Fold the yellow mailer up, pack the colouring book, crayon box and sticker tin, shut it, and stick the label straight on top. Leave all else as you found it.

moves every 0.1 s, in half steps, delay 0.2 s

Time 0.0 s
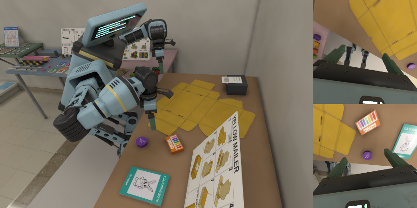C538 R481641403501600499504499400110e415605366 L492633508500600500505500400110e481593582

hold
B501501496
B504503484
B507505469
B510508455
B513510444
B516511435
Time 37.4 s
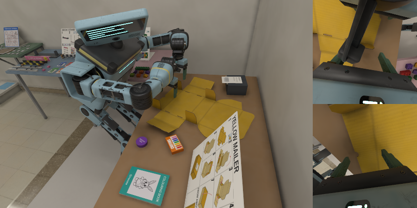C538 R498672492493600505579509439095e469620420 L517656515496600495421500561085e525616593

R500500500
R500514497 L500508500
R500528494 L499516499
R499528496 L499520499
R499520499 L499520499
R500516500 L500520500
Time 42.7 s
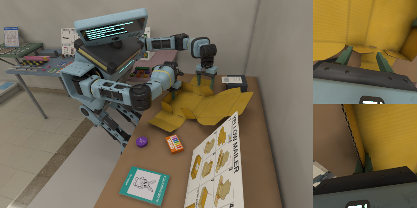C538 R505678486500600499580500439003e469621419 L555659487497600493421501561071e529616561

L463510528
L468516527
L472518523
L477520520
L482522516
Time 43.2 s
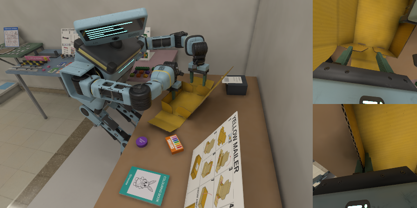C538 R505678486500600499580499439003e469621419 L544659495497600493421502561071e529616573

L489526511
L496528504
L500526500
L501526496
L499526490
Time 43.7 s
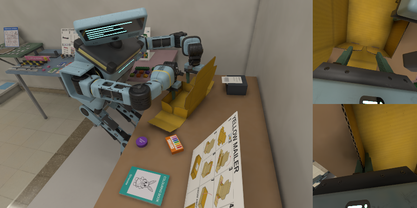C538 R505678486501600499580499439003e469621419 L540661498497600493421502561069e529618576

L496526487
L494526486
L496526487
hold
hold
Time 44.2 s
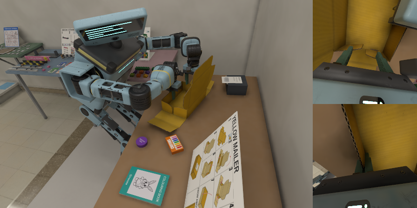C538 R505678486501600499580499439003e469621419 L538661495498600493421503561069e529618574

L506522500
hold
hold
hold
L507516501510500510500
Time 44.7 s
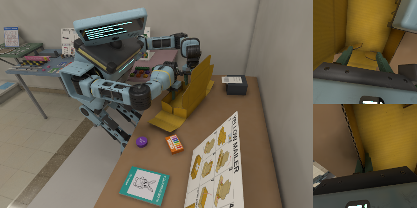C538 R505678486501600499580499439003e469621419 L537662494497600493421502561070e529619573

L508510503513504516500
L511510506510516513500
L513514507506526508500
L513518507501528504500
L513520507499526499500e500502508
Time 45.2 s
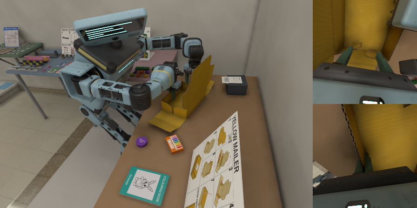C538 R505678486500600499580499439003e469620419 L538661495491600497425495565070e529618571

L508524506496516493500e500502514
L506526503494506492500
L506526500497498494500
L506524500499494499500
L503524500501492501500
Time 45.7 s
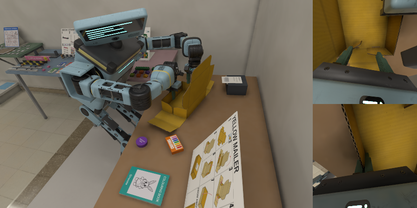C538 R505678486501600499580499439003e469621419 L539662496496600494438502578070e529618574

L501524499503488503500
hold
hold
hold
R501516499500500500522
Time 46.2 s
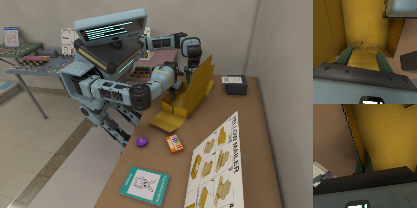C538 R505678486500600500580500439003e469621419 L539662495498600492433504574070e529618575

R501508499
R501498499
R503478500
R503450500
R503424500e500454497
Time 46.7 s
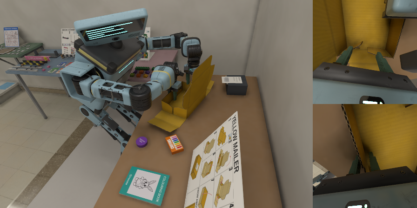C538 R505677486500600500580500439025e469621419 L539662495498600492433504574070e529618575

R503410500e500446500
R500414494500504500475e496448496 L503524503
R486444466500526500500
R473476436501550501500
R467494419503562503500
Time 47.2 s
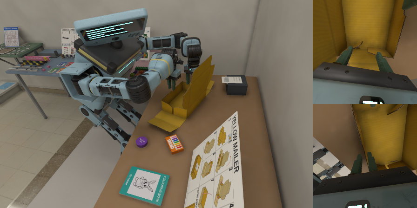C538 R504655483501600500574499433003e467608416 L539662495498600492433505574070e529618575

R466498418504562501500
R469500418507560501500
R470502417510560501500e431504422
R470502414510562501500
R470502414508562500500
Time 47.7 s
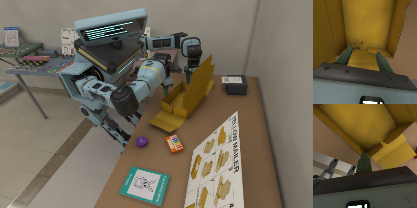C538 R495654463501600504531504405000e456609399 L539662495498600492433505574070e529618575

R472502415508560500500
R472502415510560501500
R472502415510560501500
R472506415510560501500e402502456
R473518417513554499500e397510462
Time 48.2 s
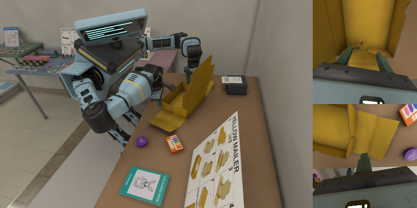C538 R486654439506599511473512404000e433612381 L539662495498600492433505574070e529618575

R473534419516542496500e392522469
R473562425520524489500
R479576436523508483500
R487554462514500489500
R497518486
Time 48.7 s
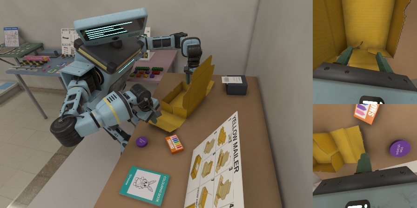C538 R477667417519595525442532425000e398619371 L539662495498600492433505574070e529618575

R503502500
R503502500500500500500
R503502500
R504506501
R507534510503500500500
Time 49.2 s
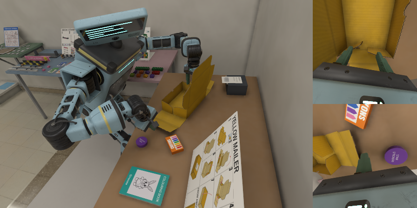C538 R477669415521594527443534425000e395620371 L539662495498600492433505574070e529618575

R510558516504498499500
R517542523510498493500
R523508525514500489500
R520486523513500490500
R516476518510500493500
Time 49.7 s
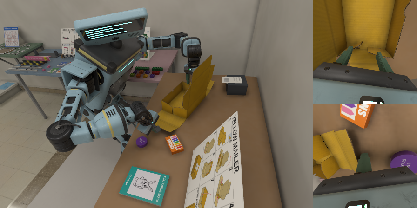C538 R479677419524592532445540427000e396623371 L539662495498600492433505574070e529618575

R516474518507500496500
R518476521504500496500
R521486527504500496500e520494500
R525500531
R527520532
